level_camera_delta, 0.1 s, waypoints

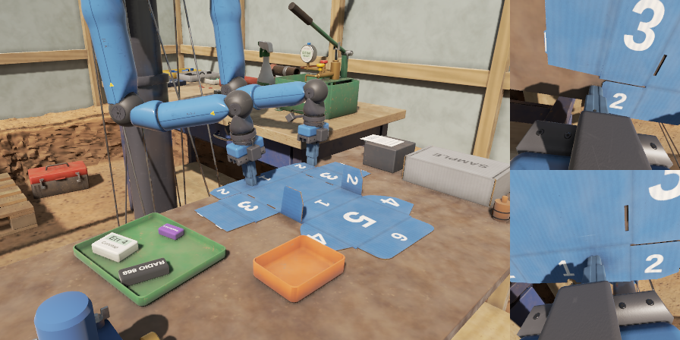R -13 425 1022, 14 98 11, -76 17 -63, 0. L 182 427 1187, 0 100 0, -76 0 -65, 0. Base. Camera 440, 0 36 93, 100 0 0

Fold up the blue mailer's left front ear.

R500505499500500500501 L492470492500501500501 B500500500
